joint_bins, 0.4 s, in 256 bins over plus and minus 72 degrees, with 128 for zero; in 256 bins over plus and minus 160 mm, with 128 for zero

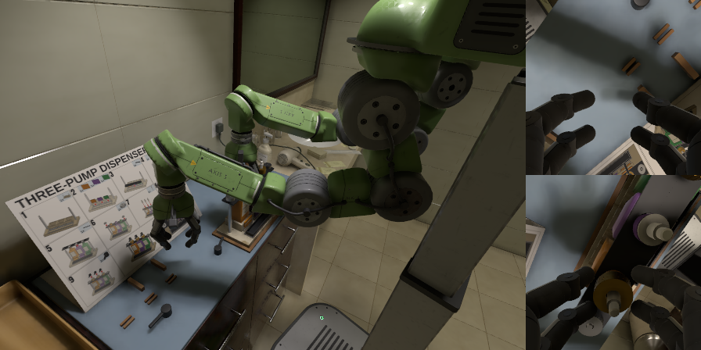R joints -48 13 77 15 131 133 -47, 419 183 190, -1 -1 -100, -69 -72 1, 32, tips 19 -24 146, 18 24 146, -18 24 147, -18 -24 146. L joints 35 -30 89 49 52 -138 -105, 393 418 132, 0 0 -100, 53 85 0, 33, tips 18 25 147, 18 -25 146, -18 -25 147, -18 25 146. Torso joints 762. Base. Camera -80 652 650, 56 -64 -52, -72 -69 8

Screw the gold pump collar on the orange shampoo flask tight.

128 127 133 121 131 124 47 65 128 128 128 128 128 128 128 128 128 128 128 128 128 127 130 126 127 129 127 68 128 128 128 128 128 128 128 128 128 128 128 128 126 128 128 128
